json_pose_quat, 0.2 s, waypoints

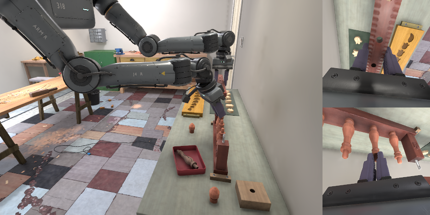R 626 33 821, 43 25 -87, -50 87 0, 9. L 634 301 870, 0 0 -100, -100 0 0, 35. Base. Camera 570 -662 1123, -23 90 -38, 97 24 -3
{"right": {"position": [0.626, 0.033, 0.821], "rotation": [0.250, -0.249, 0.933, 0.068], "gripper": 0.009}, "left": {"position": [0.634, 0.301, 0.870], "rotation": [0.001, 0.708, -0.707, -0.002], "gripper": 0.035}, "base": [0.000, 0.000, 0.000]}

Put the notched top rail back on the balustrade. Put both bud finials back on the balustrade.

{"right": {"position": [0.621, 0.031, 0.807], "rotation": [0.236, -0.249, 0.937, 0.064], "gripper": 0.000}, "left": {"position": [0.632, 0.301, 0.870], "rotation": [0.002, 0.708, -0.707, -0.002], "gripper": 0.001}}
